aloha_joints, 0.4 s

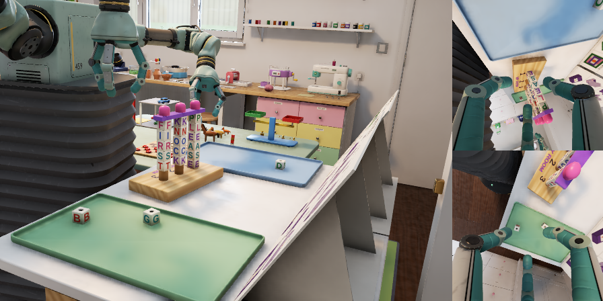R joints 145 59 -126 133 149 -101 114, 325 -292 274, 0 0 -100, 94 -33 0, 60, tips 0 -38 146, 33 19 147, -33 19 147. L joints 86 56 -90 127 109 -59 -86, 417 99 161, 11 -61 -79, 98 18 0, 59, tips 0 38 147, 33 -19 147, -32 -19 147. Torso joints 345. Base. Camera 701 -1089 395, -16 95 -28, 98 18 5
[1.501, 0.983, -1.576, 2.210, 1.906, -1.030, -1.500, 0.42, 0.000, 0.038, 0.147, 0.033, -0.019, 0.147, -0.032, -0.019, 0.147, 2.528, 1.032, -2.193, 2.321, 2.596, -1.759, 1.995, 0.42, 0.000, -0.038, 0.146, 0.033, 0.019, 0.147, -0.033, 0.019, 0.147, 0.345, 0.000, 0.000, 0.000]

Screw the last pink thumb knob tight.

done
